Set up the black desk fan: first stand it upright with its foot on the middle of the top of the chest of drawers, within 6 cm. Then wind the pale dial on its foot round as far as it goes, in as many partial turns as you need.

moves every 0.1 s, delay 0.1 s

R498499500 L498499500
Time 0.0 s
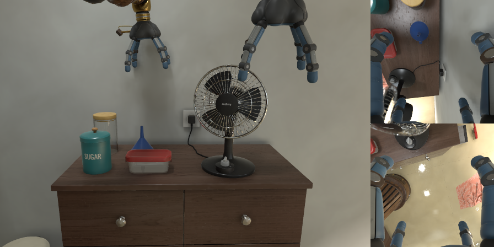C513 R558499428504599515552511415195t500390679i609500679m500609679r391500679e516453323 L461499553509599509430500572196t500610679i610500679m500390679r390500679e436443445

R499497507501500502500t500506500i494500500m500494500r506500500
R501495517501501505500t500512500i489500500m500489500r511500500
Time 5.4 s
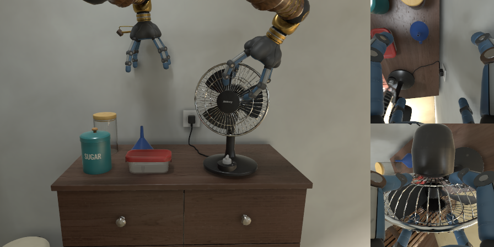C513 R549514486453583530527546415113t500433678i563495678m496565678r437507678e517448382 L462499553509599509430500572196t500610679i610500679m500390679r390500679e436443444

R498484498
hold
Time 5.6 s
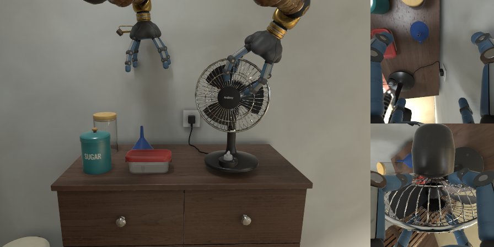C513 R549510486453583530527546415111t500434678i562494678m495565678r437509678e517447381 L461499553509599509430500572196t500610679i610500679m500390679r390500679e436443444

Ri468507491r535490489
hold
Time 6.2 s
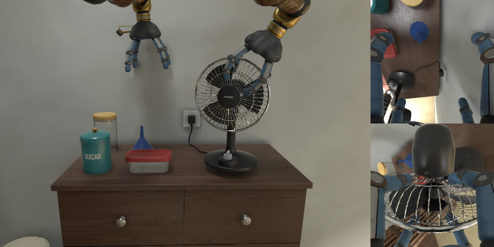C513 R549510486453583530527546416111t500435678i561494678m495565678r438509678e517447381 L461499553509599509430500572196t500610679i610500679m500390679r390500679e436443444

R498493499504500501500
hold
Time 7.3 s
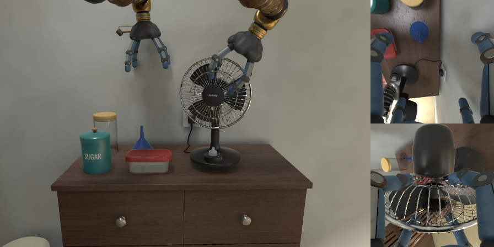C513 R534510498450583524536546419111t500435678i561494678m495565678r438509678e514446391 L461499553509599509430500572196t500610679i610500679m500390679r390500679e436443444

R462494525504493502500e487493535
R464494524504493502500e486492535
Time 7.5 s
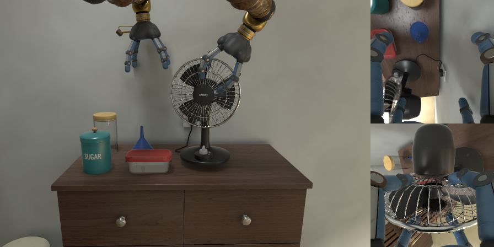C513 R525511504448583521541546421111t500435678i561494678m495565678r438509678e511445397 L461499553509599509430500572196t500610679i610500679m500390679r390500679e436443444

R467495521503494501500e486492533
R475497515503496501500e488493528
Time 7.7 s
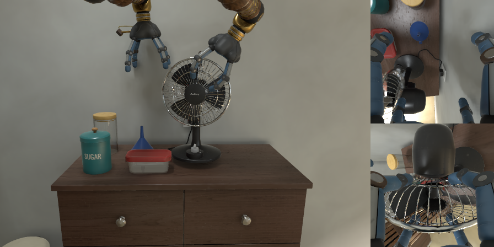C513 R517511510446582518545546424111t500435678i561494678m495565678r438509678e508444403 L461499553509599509430500572196t500610679i610500679m500390679r390500679e436442444

R484500509503498501500e490495522
R491503504504499501500e493498517
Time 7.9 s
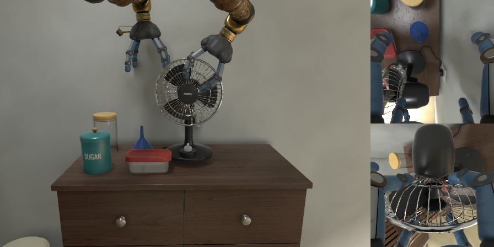C513 R512511514445582515548546425111t500435678i561494678m494565678r438509678e505443408 L461499553509599509430500572196t500610679i610500679m500390679r390500679e436442444

R495505500e494499514
R498506498e495499513 Le502503507
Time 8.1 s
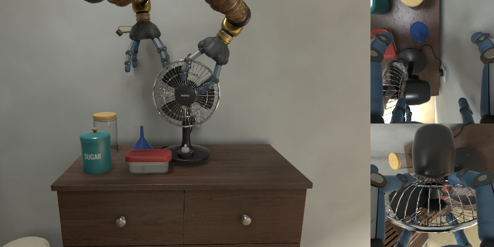C513 R510514516445582515549546426111t500435678i561494678m494565678r438509678e503443410 L461499553509599509430500572196t500610679i610500679m500390679r390500679e436442444

R499505498e496499512
R499500498503501501500e497498511
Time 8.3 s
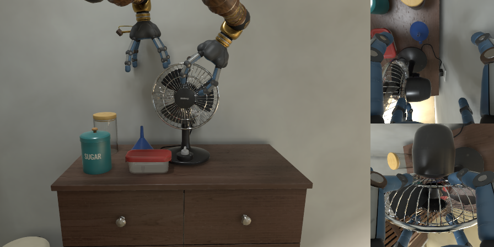C513 R509516516445582515549546426111t500435678i561494678m494565678r438509678e502443411 L461499553509599509430500572196t500610679i610500679m500390679r390500679e436443444

Re497496510
Re499498508
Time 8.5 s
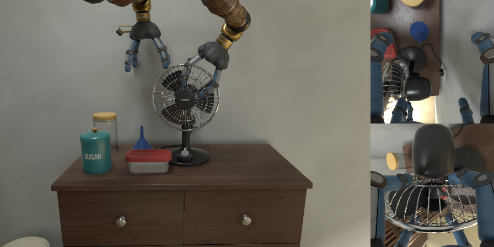C513 R510517516445582515549546426111t500434678i561494678m494565678r438509678e502443412 L461499553509599509430500572196t500610679i610500679m500390679r390500679e436443444

Re499498508
hold
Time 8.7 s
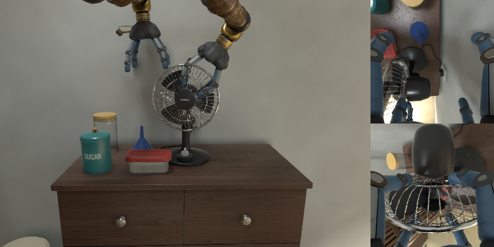C513 R510517516445582515549546426111t500434678i561494678m494565678r438509678e502443412 L461499553509599509430500572196t500610679i610500679m500390679r390500679e436443444

hold
R496501498499500499500t500516497i476504494m504472494r527496493
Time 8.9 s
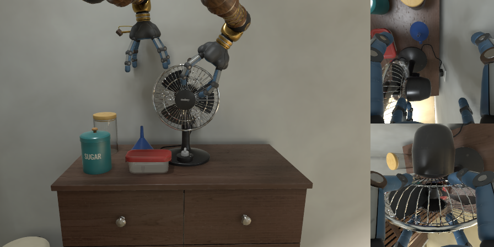C513 R510517516445582515549546426111t500434678i561494678m494565678r438509678e502443411 L461499553509599509430500572196t500610679i610500679m500390679r390500679e436443444

Rt500505499i492502499m502490499r509498499
Rt500499500i500501500m500501500r499500500
